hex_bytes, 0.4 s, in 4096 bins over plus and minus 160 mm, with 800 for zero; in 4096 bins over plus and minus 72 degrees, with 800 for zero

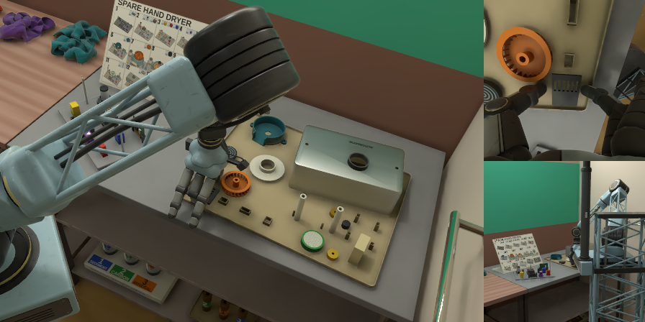R -6 951 807, 0 100 0, -44 0 -90, 62, tips 0 -45 170, 30 124 157, 0 41 171, -30 125 157. Base. Camera 1823, 7 72 69, 100 -9 0

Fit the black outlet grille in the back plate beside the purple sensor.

8077BC7F980080080092580080080080080080080080E808800800800800800800
